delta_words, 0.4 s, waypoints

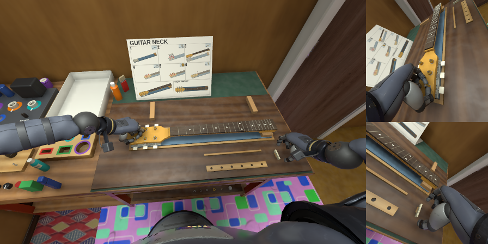R 407 587 278, 0 100 0, -7 0 100, 36, tips 15 11 125, 15 82 126, 6 43 74, -10 40 66, -22 39 60. L -203 586 334, 1 100 1, -80 2 -61, 1, tips 20 -34 107, 18 -57 109, 7 -43 67, -10 -40 59, -21 -40 54. Base. Head -9 54. Camera 1492, 0 81 59, 100 0 0

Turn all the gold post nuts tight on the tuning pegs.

R left 1 up 1 tipaway 0 open 1t500500500i500500500m500500500r500500500l501499499 L right 2 down 2 cw 10 close 1t501478485i506523482m500499496r499498497l500499499 B500500500
